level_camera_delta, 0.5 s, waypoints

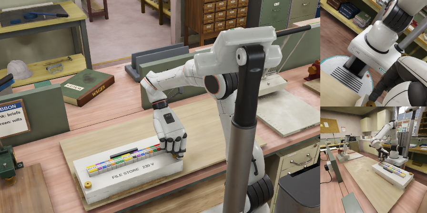R 37 904 1082, 1 100 1, 44 0 -90, 10, tips 20 45 176, 23 87 177, 9 64 88, -15 62 79, -31 60 71. Base. Camera 1009, -1 53 85, 100 3 0

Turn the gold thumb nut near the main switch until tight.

R499500500500545501490t506520495i503482494m500500500r499500500l500500500 B500500500
